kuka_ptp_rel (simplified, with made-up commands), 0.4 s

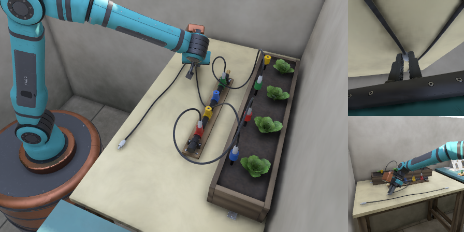R joints -17 13 102 43 64 -99, 715 338 26, -5 62 -78, -99 -11 -2, 12. Camera 843 -642 762, -15 66 -74, 97 23 0

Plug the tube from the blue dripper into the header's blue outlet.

PTP_REL {A1 -2.77, A2 -5.84, A3 -1.04, A4 -20.38, A5 -2.31, A6 3.17}
GRIP(0.0)
